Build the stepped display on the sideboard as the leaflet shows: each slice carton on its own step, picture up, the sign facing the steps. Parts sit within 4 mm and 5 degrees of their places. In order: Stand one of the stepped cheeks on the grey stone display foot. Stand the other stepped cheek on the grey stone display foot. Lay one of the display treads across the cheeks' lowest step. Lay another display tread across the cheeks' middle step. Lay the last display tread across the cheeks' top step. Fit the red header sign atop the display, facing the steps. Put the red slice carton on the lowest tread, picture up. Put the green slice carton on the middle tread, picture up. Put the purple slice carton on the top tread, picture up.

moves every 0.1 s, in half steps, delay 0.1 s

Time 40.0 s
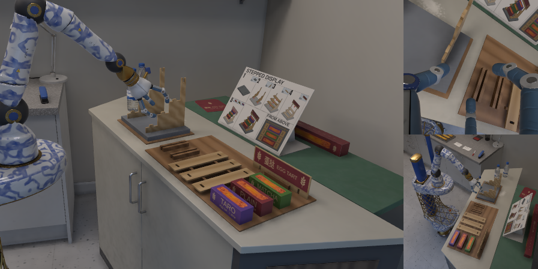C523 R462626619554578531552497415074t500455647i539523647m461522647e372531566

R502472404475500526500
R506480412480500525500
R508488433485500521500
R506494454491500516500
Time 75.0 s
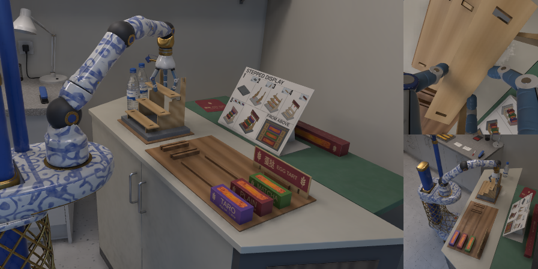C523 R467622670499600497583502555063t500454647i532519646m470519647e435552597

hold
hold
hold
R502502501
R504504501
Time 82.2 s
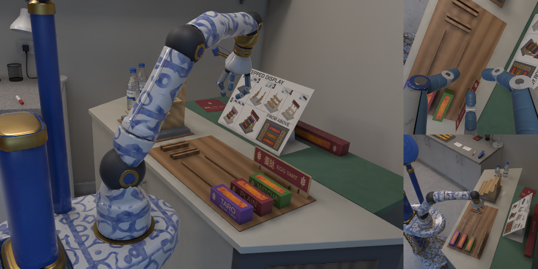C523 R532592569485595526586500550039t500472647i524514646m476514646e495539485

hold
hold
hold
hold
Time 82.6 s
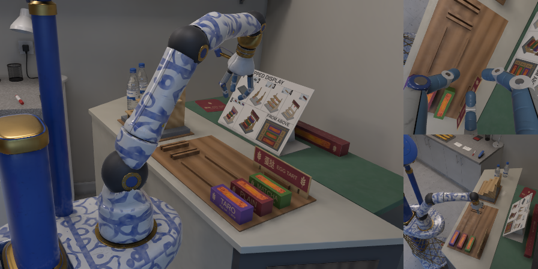C523 R533592567485595526586500550039t500472647i524514646m476514646e497539483

hold
R512508493505500504500
R530520484512500508500
R550532471521498513500
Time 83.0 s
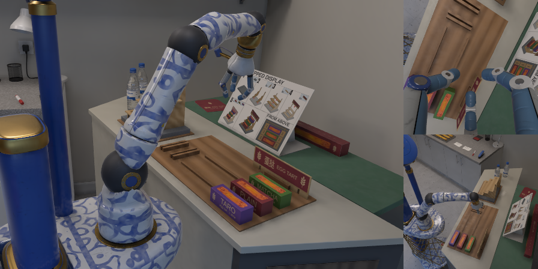C523 R533593567484595527586500550039t500472647i524514646m476514646e497539482

R565542465526498516500
R575550460530498519500
R579554459532498520500
R580558457532496520500
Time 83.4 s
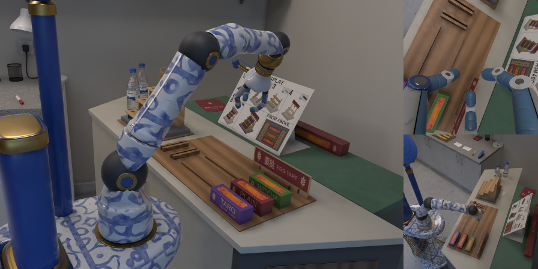C523 R546601561473586543586501551039t500472647i524514646m476514646e505541476

R580564457530494519500
R579570459528494519500
R578572465524494518500
R571572471515496511500
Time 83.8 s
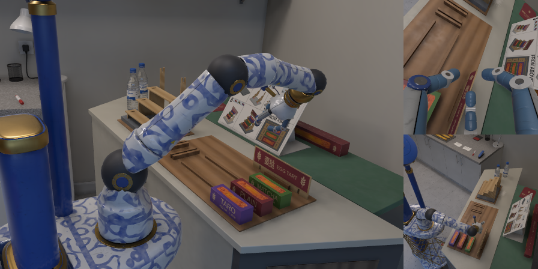C523 R562614553459570559584503555039t500472647i524514646m476514646e522554469

R563572477
R547564491
R532554504
R520544510
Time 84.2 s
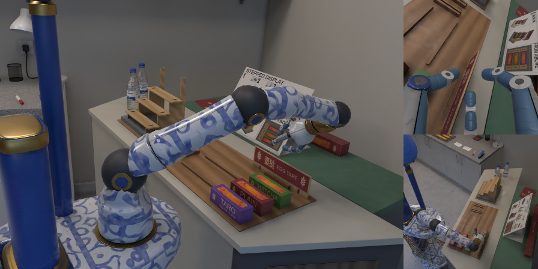C523 R575628549454563562582503557039t500472647i524514646m476514646e535570469

R514534508
R508520507
hold
R500500500500500500500
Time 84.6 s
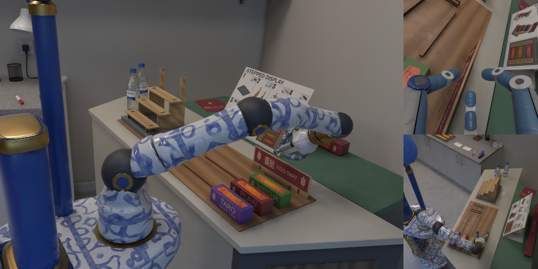C523 R578635551454564562582503557039t500472647i524514646m476514646e538577471

hold
hold
R501516498
R499534498
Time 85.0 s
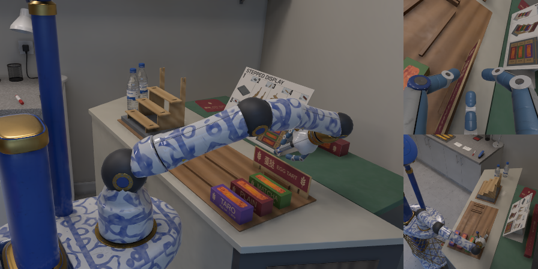C523 R578635551454563562582503557039t500472647i524514646m476514646e538577471

R499546498
R498546499
R500542500
R500538500
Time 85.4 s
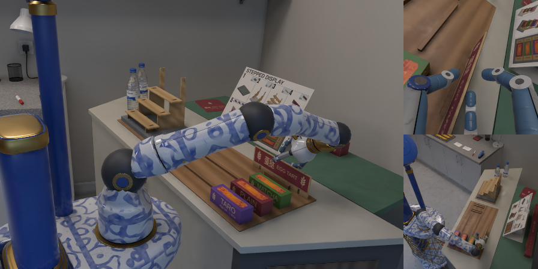C523 R578644550454563562582503557039t500472647i524514646m476514646e539580471

R500522500
hold
hold
hold
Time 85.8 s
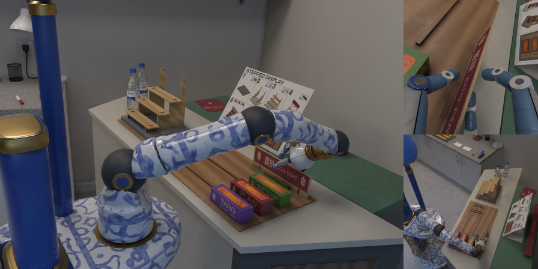C523 R578649550454563562582503557039t500472647i524514646m476514646e540582471

Rt500506500i497498500m504498500
hold
Rt500506499i496498500m504498500
Rt500506500i496498500m504497500
Rt500505500i497498500m504497500
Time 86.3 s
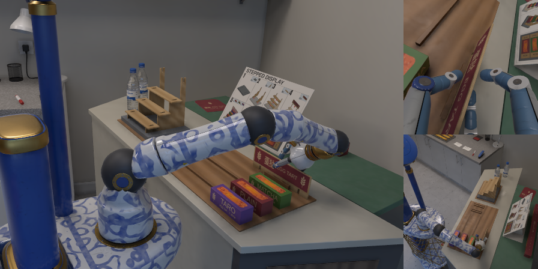C523 R578649550454563562582503557031t500478647i521512646m479512647e540582471

Rt500505500i496498500m504497500
Rt500505500i496498500m504498500
Rt500505500i496498500m504498500
Rt500505500i496498500m505498500
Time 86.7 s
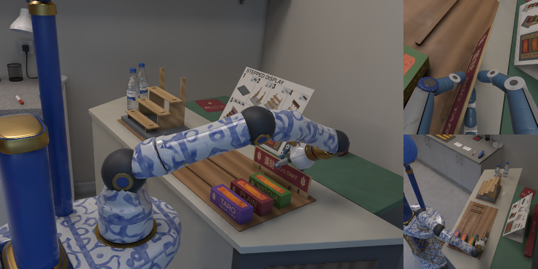C523 R578649550454563562582503557021t500484647i517510646m483509647e540582471

Rt500505500i496497500m505498500
Rt500505500i496497500m505497500
Rt500505500i496497500m505497500
Rt500500499i496497500m500499500
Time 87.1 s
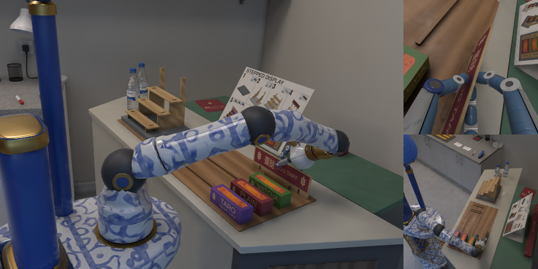C523 R578649550454563562582503557010t500489647i513508647m488507647e540582471

Ri495497500
Ri495496499
Rt500507497i494496496m508495496
Rt500519490i482489486m522487485
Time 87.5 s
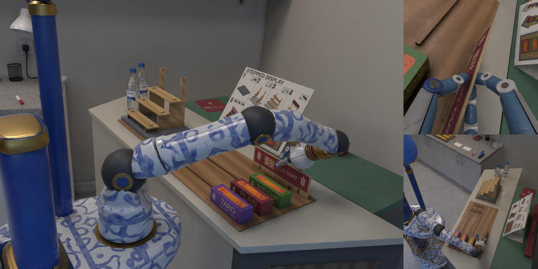C523 R578649550454563562582503557008t500488647i509506647m489507647e540582471

Rt500528482i472483474m532481473
Rt500530479i471480472m530480472
Rm528480473
Rt500528480i471481471m529481471
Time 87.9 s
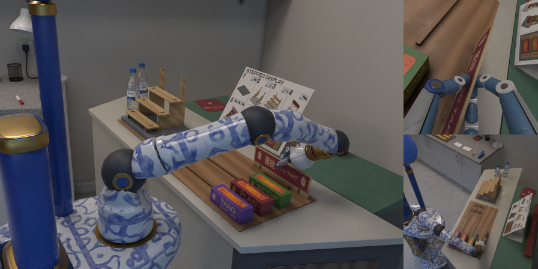C523 R578649550454563562582503557000t500491646i505505644m495505644e540582471

hold
hold
R500484500
R499464502
R492444506
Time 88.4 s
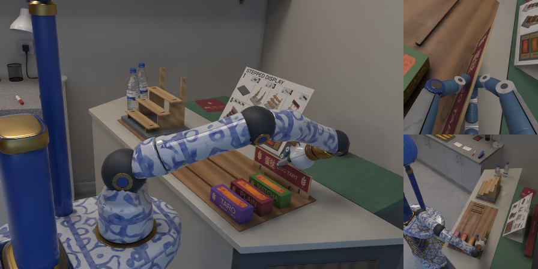C523 R578648550454563562582503557000t500492646i505505644m495505644e540582471

R479430514
R460422528499500502500
R444420539499498504500
R436418545497498503500
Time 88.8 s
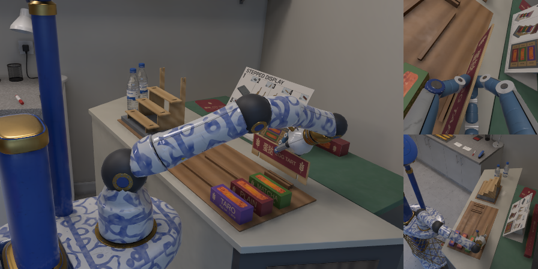C523 R574634553454564562582504556000t500492646i505505644m495505644e536573471

R434418547496498505500
R433420549496500505500
R433420549496500505500
R433420549
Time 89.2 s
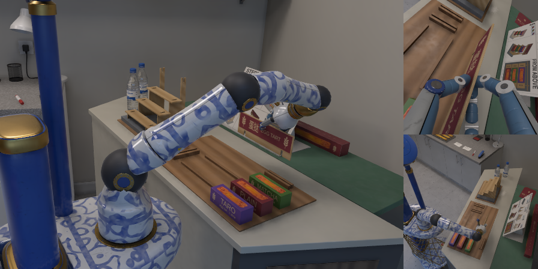C523 R560618563452564560582507557000t500492646i505505644m495505644e528561474

R433422549
R432424551500500500500
R432424551
R432424551502502499500
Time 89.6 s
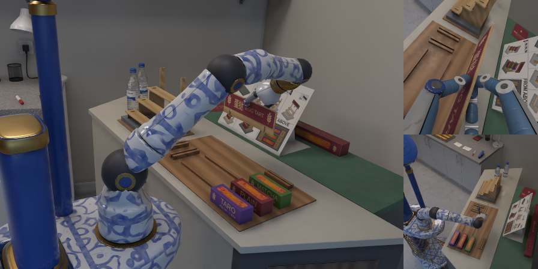C523 R546601573452565559582509557000t500492646i505505644m495505644e519552478

R432426551505502497500
R432430551506502495500
R437436548
R451450537502502499500
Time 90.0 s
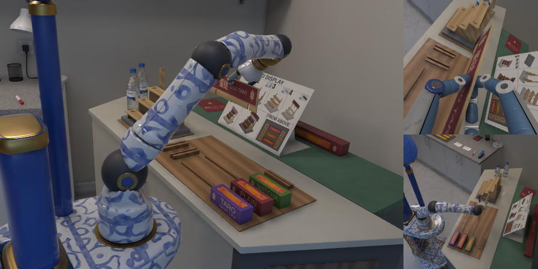C523 R532586584454565561583506556000t500492646i505505644m495505644e510546481

R467466526502502499500
R483482514502500499500
hold
hold
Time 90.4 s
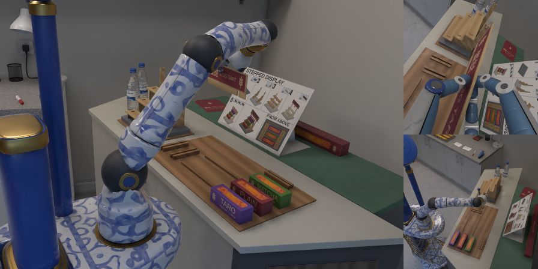C523 R524579590456565562583504555000t500492646i505505644m495505644e505543483

hold
hold
B500503500
B500508500
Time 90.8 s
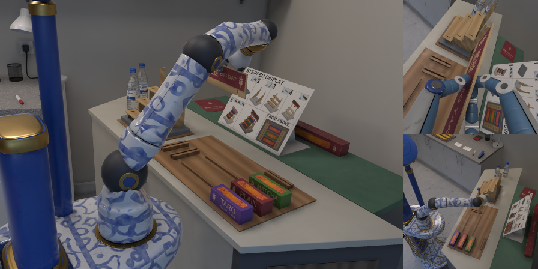C523 R524579590456564562583504555000t500492646i505505644m495505644e505544483

B499514500
B499519501
B498525501
B498531500
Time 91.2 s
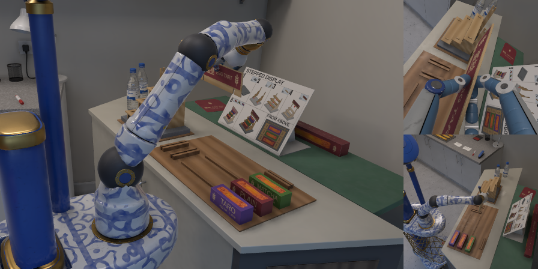C523 R520578595456564562583504555000t500492646i505505644m495505644e502544488

B498536500
B498540501
B498544501
B497547501
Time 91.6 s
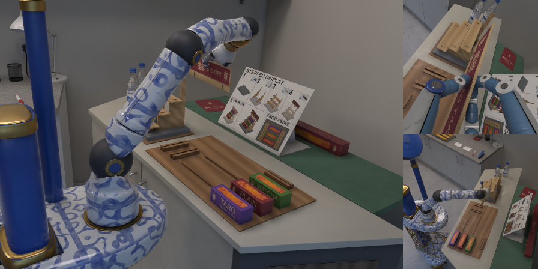C523 R511579607455564562583504555000t500492646i505505644m495505644e494544499

B497549501
B497552501
B497553501
B497554501
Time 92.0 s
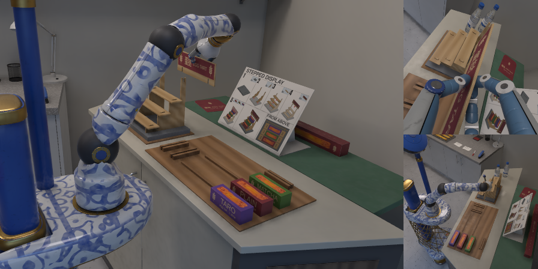C523 R498579625455564562583504556000t500492646i505505644m495505644e481544516

B497554501
B497553501
B497552501
B498549501
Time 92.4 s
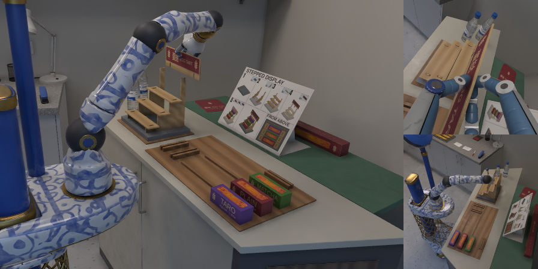C523 R484579643455564562583504556000t500492646i505505644m495505644e468544534

B498546500
B498543500
B497539501
B498535501
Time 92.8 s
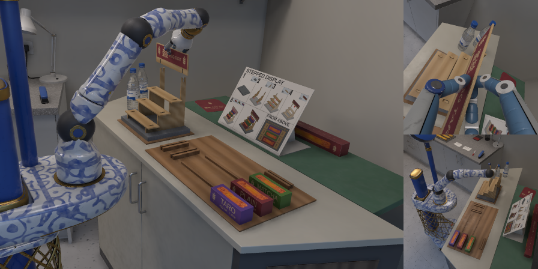C523 R472579658455564562583504556000t500492646i505505644m495505644e456544550

B498529501
B499524500
B499518500
B499513500
